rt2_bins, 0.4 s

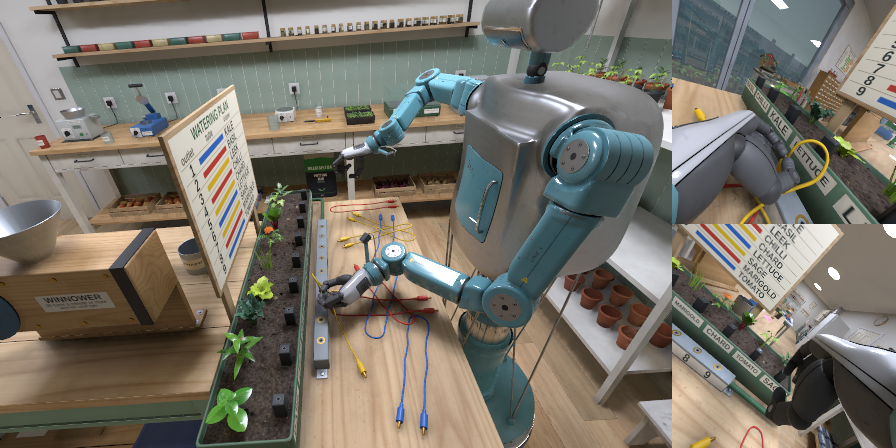R 443 -332 175, 36 0 -93, 93 0 36, 12, tips 17 28 106, 18 66 108, 6 44 74. L 544 126 61, 92 -21 -34, -22 -97 0, 0, tips 20 -36 106, 19 -53 107, 6 -45 62. Base. Camera 479 717 652, 1 -84 -54, -100 3 -7

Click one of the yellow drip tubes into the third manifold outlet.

0 128 128 128 128 128 128 222 128 128 128 128 128 128 128 128 128 129 127 132 128 128 128 254 128 127 127 128 129 127 128 128 128 128 128 128
